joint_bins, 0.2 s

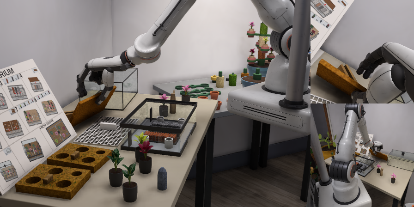R joints -52 32 111 -139 33 139, 557 514 106, 33 17 -93, 82 43 37, 46, tips 22 33 176, 34 100 178, 9 100 178, -14 57 94, -30 55 85. Torso joints 514. Base. Camera -673 1294 526, 71 -64 -30, -67 -75 0

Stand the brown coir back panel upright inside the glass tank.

129 128 126 130 127 127 84 128 128 129 128 128 128 128 128 128 128 128 128 128 128 128 128 128 128 128
